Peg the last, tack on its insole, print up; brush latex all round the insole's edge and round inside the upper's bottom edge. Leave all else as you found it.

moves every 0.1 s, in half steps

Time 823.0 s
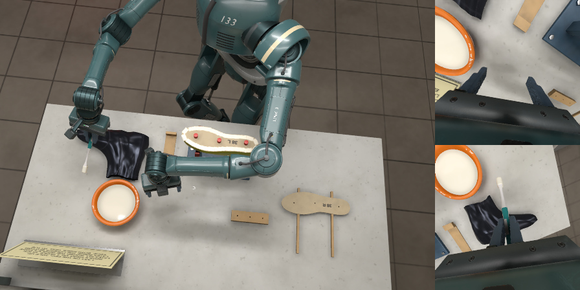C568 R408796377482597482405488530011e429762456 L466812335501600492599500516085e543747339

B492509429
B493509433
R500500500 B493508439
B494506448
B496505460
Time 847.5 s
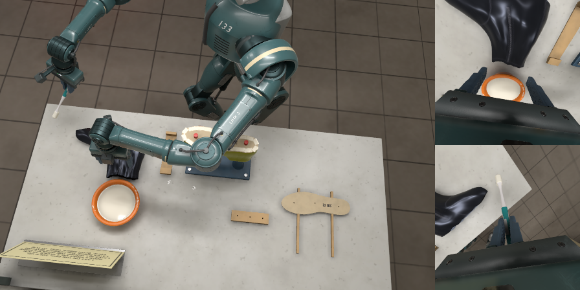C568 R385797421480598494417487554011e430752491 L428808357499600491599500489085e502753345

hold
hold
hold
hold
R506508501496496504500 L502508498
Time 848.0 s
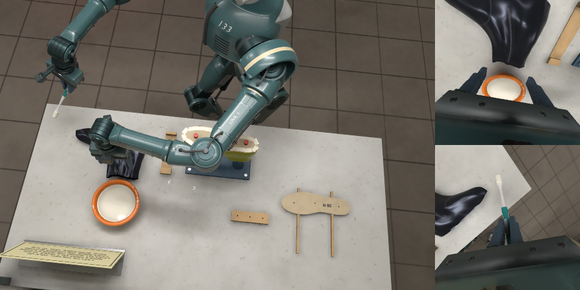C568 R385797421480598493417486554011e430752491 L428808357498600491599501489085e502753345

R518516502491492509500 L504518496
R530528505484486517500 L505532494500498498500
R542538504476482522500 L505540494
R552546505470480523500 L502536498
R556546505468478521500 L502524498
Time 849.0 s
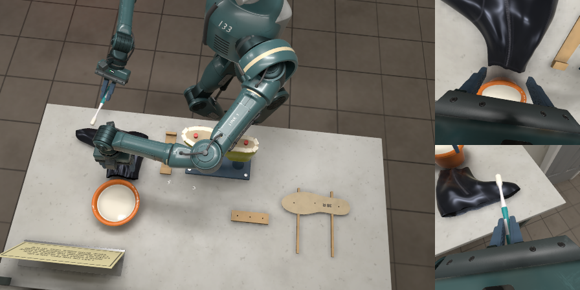C568 R412819423464566434407480531011e437777532 L429818356499600491599500490085e503757345

R562542503461476507500
R562540505462478503500e558552553
R560536505464480501500e560554543
R544528506474484500500e546538528
R526518502484490499500e529522515
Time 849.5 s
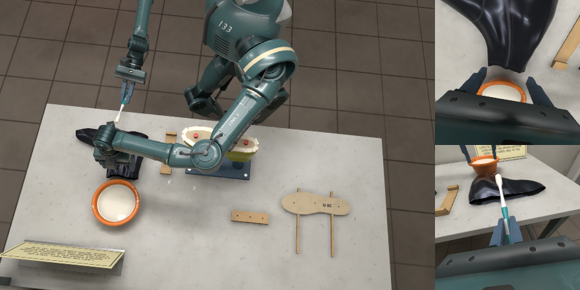C568 R427828425477542412403487519011e451790545 L429817356499600491599500490085e503757345

R512508501492494499500
hold
hold
hold
L500514502
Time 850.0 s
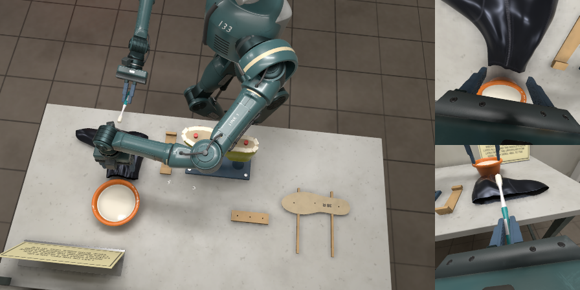C568 R428828425478540411402487518011e453790546 L429818356499600491599500490085e503757345

L498530502500498500500
L498544504
L498552504500498502500
L498548502
L500538502
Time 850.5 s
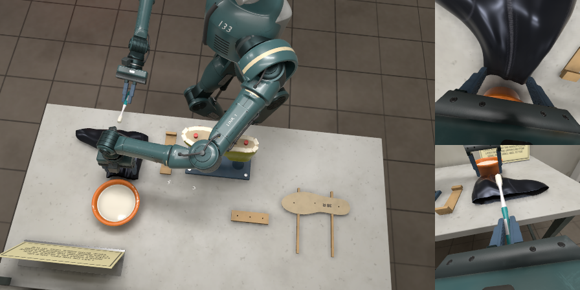C568 R428828425478540411402487518011e453790546 L428830357499600491600500491085e502762347

L500528502
L500520500
L500510500
L500504500
hold
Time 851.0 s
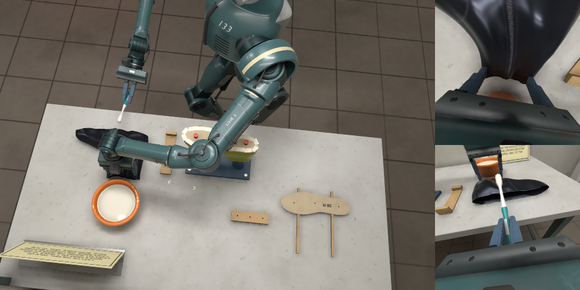C568 R428828425478540411402487518011e453790546 L429833357499600491600500491085e501764348

hold
L500504500
L500508500
L500510500
L500510498
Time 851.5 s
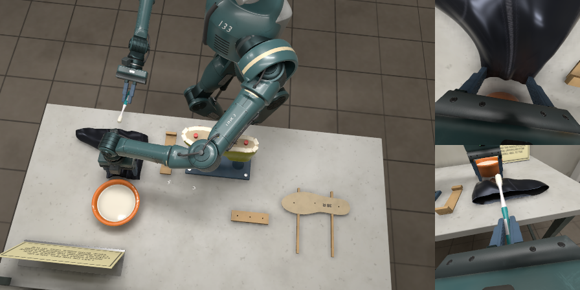C568 R428828425478540411402487518011e453790546 L428834357499600491600500491085e501764348

L500510498
L502510500
L502510498
L502510498
hold
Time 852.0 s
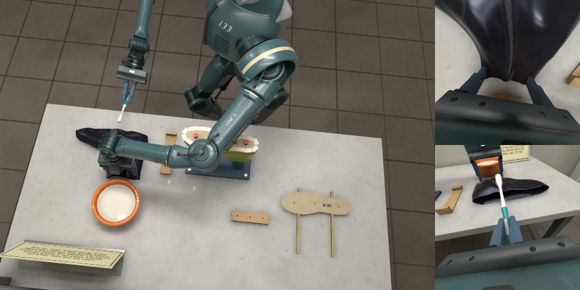C568 R428828425478540411402487518011e453790546 L428834357499600491600501491085e501764349

hold
hold
hold
R508502499501506492500
R516504499504510482500e522526500
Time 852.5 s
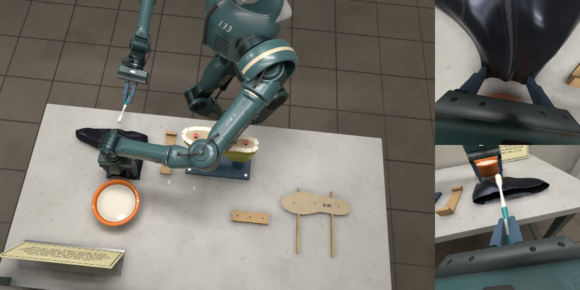C568 R429829425478542412403491521011e454791546 L428834357499600491600501491085e501764349

R528504498507516468500e535538495
R540506500510522457500e537540489
R546508500512526451500
R546508500511526447500
R540506498505520444500
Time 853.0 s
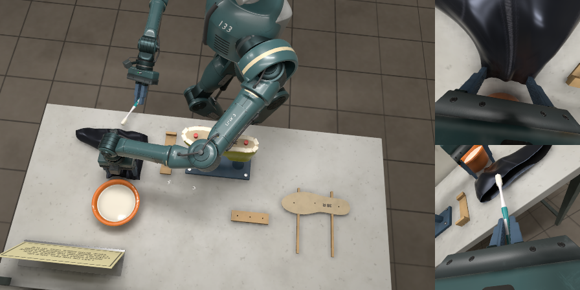C568 R440830425483558421414530541011e462801543 L428834357499600491600501491085e501764349

R534504497499512444500
R526504498491504443500
R516502499485500442500
R510496499483498440500
R506492497483500440500
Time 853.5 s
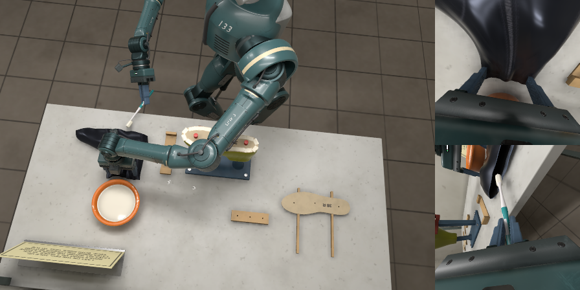C568 R446830425513551415445575537011e460799544 L428834357499600491600501491085e501764349

R503488492489502445500
R503486488492502449500
R506488482495502461500
R510494477498502476500
R513496471499502488500
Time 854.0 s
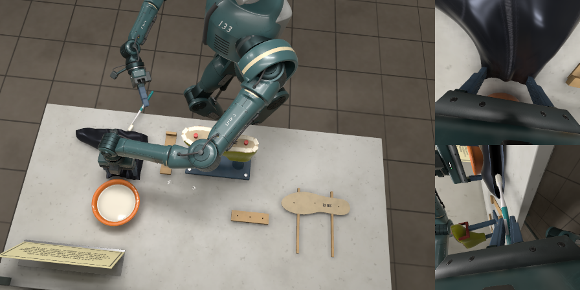C568 R447828420528539412476591533011e459801539 L428834357499600491600501491085e501764349

R515500469499500494500
R520502474
R526504482
R529504487
R529504489
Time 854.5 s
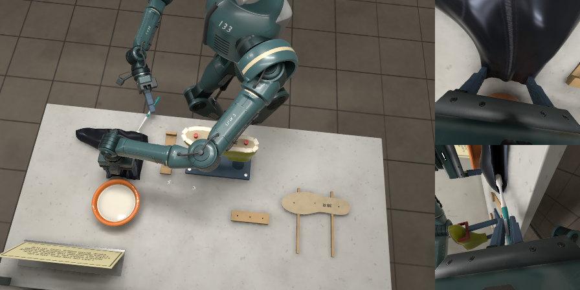C568 R454828414528538412477592533011e460803535 L428834357499600491600501491085e501764349

R525504492498498500500
R523504494498498498500
R519500494495500490500
R515494493492504479500
R510488497485506467500
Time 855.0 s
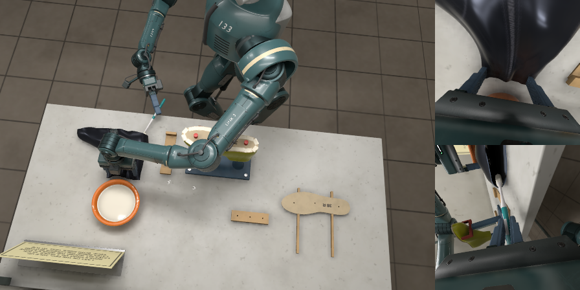C568 R459828413531530410488595528011e463806535 L428835357499600491600501491085e501764349

R504484498478508454500
R494482497477510448500
R488482499478512448500
R480484502480512454500
R472488504483510462500
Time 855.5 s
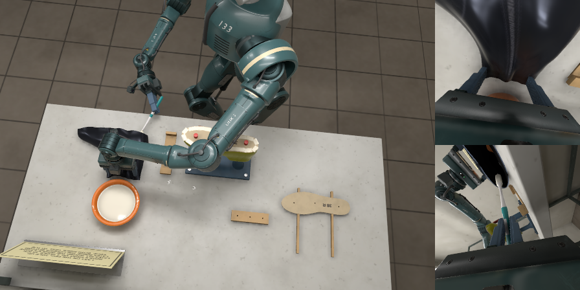C568 R456823413528497404534594507011e476813532 L428835357498600491600501491085e501764349

R465492505488508475500
R463494505491506485500
R464496503495504492500
R466496501499502494500
R478498500
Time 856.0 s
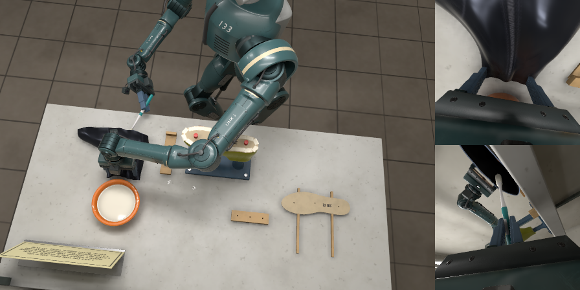C568 R446822414523489403546589501011e476814529 L428835357498600491600501491085e501764349

hold
hold
hold
R486500501498502498500
R470500503496502496500
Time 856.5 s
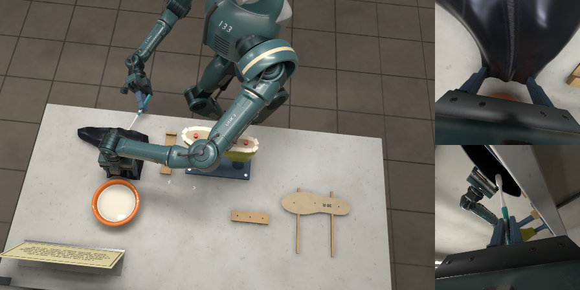C568 R444822415522488403547588500011e476814528 L428835357498600491600501491085e501764349

R464498503497502494500
R464498501497502494500
R464498501498504496500
R464500501498504496500
R462500501497504494500
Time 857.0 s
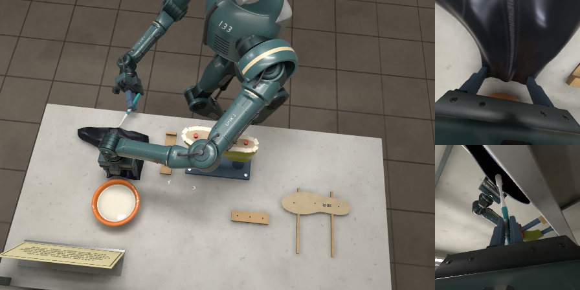C568 R434821415519484403551586496011e472813524 L428835357499600491600501491085e501764349

R462502501497502494500
R464502501497502494500
R464502501498504496500
R464502501498504496500
R464502501497502494500
